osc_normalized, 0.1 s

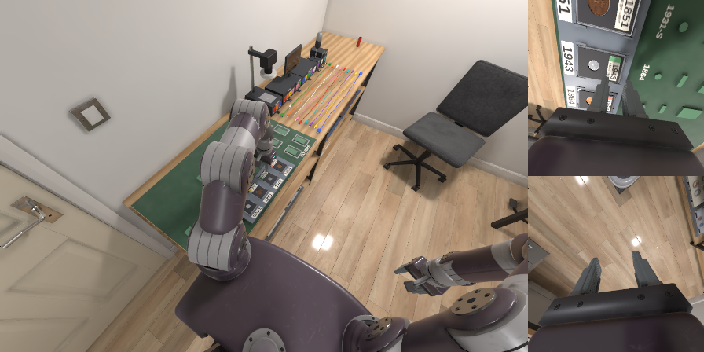R 335 -326 881, 1 0 -100, 46 89 0, 57. L 493 338 868, 1 1 -100, 2 100 1, 27. Base. Head 32 56. Camera 2 39 1650, 47 29 -83, 52 -85 0

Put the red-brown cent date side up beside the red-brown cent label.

[0.000, 0.000, 0.000, 0.000, 0.000, 0.000, -0.21, 0.000, 0.000, 0.000, 0.000, 0.000, 0.000, 0.44, 0.024, -0.032, 0.038, 0.000, 0.000]
